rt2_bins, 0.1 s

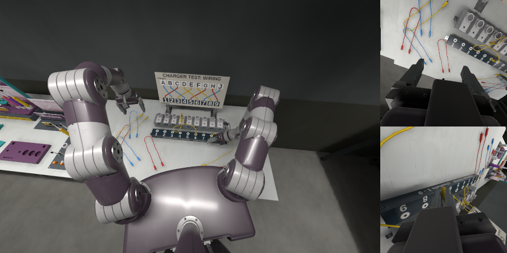R 372 -210 100, 21 66 -72, -13 75 65, 11. L 519 231 335, 0 0 -100, 0 -100 0, 94. Base. Camera 11 -11 911, 52 -8 -85, -15 -99 0

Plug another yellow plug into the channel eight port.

0 134 123 130 119 107 147 255 128 128 128 128 128 128 0 128 128 128
